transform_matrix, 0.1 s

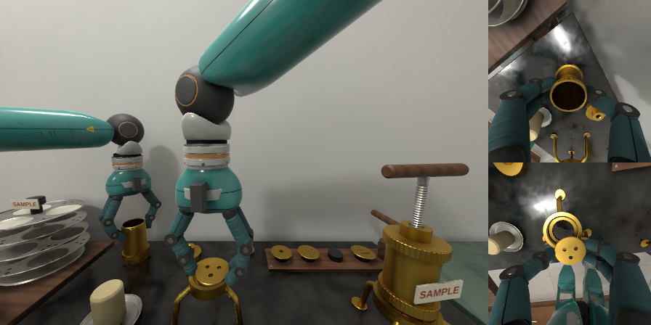R 386 135 112, -1 -1 -100, 21 -98 1, 43, tips 0 -30 146, 12 30 147, -12 30 147. L 473 393 81, 0 1 -100, 94 -33 0, 41, tips 0 29 145, 12 -29 146, -12 -29 146. Camera 197 28 293, 95 29 -14, 29 -96 0
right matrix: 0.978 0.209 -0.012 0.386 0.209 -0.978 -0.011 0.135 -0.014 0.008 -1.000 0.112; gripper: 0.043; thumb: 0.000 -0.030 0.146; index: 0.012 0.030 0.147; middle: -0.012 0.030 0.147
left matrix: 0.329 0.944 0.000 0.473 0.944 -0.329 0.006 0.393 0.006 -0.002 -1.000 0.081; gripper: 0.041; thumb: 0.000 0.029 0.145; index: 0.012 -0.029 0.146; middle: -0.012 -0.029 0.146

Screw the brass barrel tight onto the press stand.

right matrix: 0.973 0.230 -0.011 0.377 0.230 -0.973 -0.010 0.145 -0.013 0.007 -1.000 0.109; gripper: 0.028; thumb: 0.000 -0.026 0.145; index: 0.012 0.026 0.147; middle: -0.012 0.026 0.147
left matrix: 0.328 0.945 0.000 0.473 0.944 -0.328 0.006 0.392 0.006 -0.002 -1.000 0.082; gripper: 0.026; thumb: 0.000 0.005 0.136; index: 0.012 -0.009 0.141; middle: -0.012 -0.010 0.141
